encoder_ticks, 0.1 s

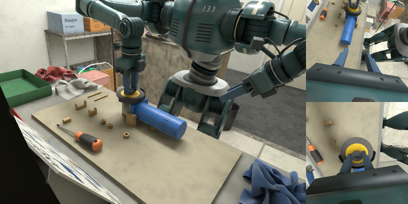R joints 96 27 -100 111 -87 81 167, 387 -59 123, 0 0 -100, -99 -11 0, 30. L joints 86 93 -86 123 -49 69 -68, 324 259 197, 0 -71 -71, -100 -1 0, 52. Torso joints 421. Base. Camera 875 406 438, -71 -52 -47, -62 78 7
3146,2354,911,3314,1057,2974,3949,30,3023,3107,1067,3449,1490,2828,1276,52,421,0,0,2048

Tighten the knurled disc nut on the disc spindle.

3146,2352,911,3314,1056,2974,3951,44,3023,3106,1067,3449,1490,2829,1276,52,421,0,0,2048
